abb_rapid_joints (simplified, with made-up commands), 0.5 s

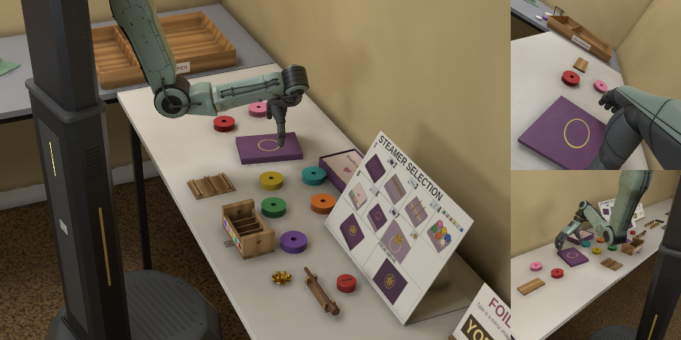R joints 36 10 94 38 -108 -85, 475 -139 75, -4 2 -100, 47 88 0, 115, tips 19 -25 140, 27 137 142, 5 138 143, -16 138 138. Torso joints 736. Base. Camera -875 -1869 1390, 49 67 -55, 80 -59 0
MoveAbsJ [35.7,10.0,94.3,38.4,-107.9,-85.5], v10, fine, tool0;
g_MoveTo 115.2;
Set_thumb [19.0,-24.9,140.0];
Set_index [27.1,137.1,142.0];
Set_middle [5.0,137.6,142.7];
Set_ring [-16.4,138.2,138.3];
Set_torso [736.0];
Set_base [0.0,0.0,0.0];

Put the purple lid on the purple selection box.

MoveAbsJ [35.4,9.3,94.5,38.3,-107.9,-86.3], v10, fine, tool0;
Set_thumb [19.0,-25.5,140.2];
Set_middle [5.0,137.7,142.9];
Set_ring [-16.4,138.3,138.3];
Set_base [-0.1,0.0,0.0];
